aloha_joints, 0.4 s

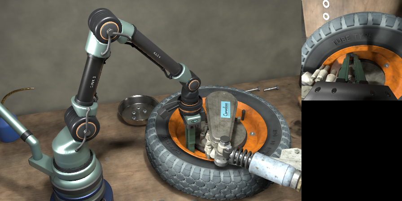R joints 31 15 125 40 10, 296 -176 90, 0 0 -100, 65 76 0, 12. Camera -546 -686 971, 64 49 -58, 58 -82 -6
[0.536, 0.266, 2.175, 0.699, 0.174, 0.16]

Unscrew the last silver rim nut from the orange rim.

[0.532, 0.264, 2.178, 0.698, -0.326, 0.09]
